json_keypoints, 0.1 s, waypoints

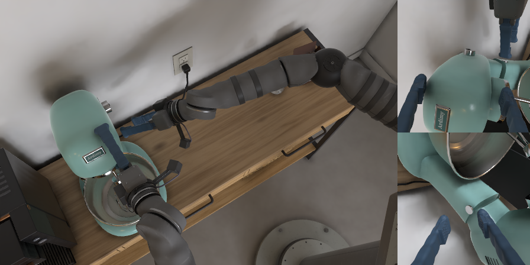R 853 -65 274, 76 32 -57, 6 84 54, 48. L 811 60 444, 78 -51 -35, -28 22 -94, 124. Camera 513 258 1255, 14 -36 -92, -93 -38 1
{"right": {"points": [762.4, -103.5, 342.6, 851.3, -93.8, 255.7, 855.3, -36.9, 292.7]}, "left": {"points": [716.9, 121.4, 486.3, 790.6, 75.3, 376.7, 830.7, 44.1, 511.4]}}

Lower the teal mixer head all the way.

{"right": {"points": [767.4, -132.7, 350.8, 870.1, -104.8, 285.8, 858.6, -51.3, 326.2]}, "left": {"points": [673.8, 171.8, 390.7, 762.4, 95.2, 314.1, 767.0, 91.9, 458.0]}}
